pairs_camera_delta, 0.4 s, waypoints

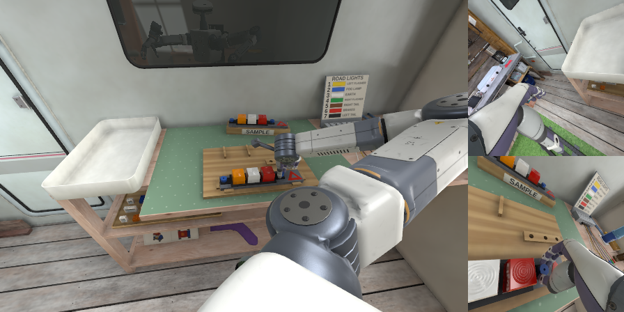R 187 66 716, 0 78 63, 47 -56 68, 16, tips 14 31 124, 25 62 125, 7 64 125, -10 43 56, -22 42 51. L -493 99 349, 0 78 63, 86 32 -40, 96, tips 15 12 123, 21 -106 124, 4 -106 125, -13 -107 122, -28 -104 102. Base. Head -59 39. Camera 553, 0 -78 -63

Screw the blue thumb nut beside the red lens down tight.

R: position x=+0 y=-1 z=-1 rotation rx=+0.0 ry=+0.3 rz=+0.2 grip=+24 thumb thumb_x=+1 thumb_y=-13 thumb_z=+0 index index_x=+0 index_y=+13 index_z=+0 middle middle_x=+0 middle_y=+12 middle_z=+0 ring ring_x=+0 ring_y=-1 ring_z=+3 little little_x=+1 little_y=-1 little_z=+2 | L: position x=+0 y=+0 z=+0 | base forward=+0 left=+0 turn_left=+0.0
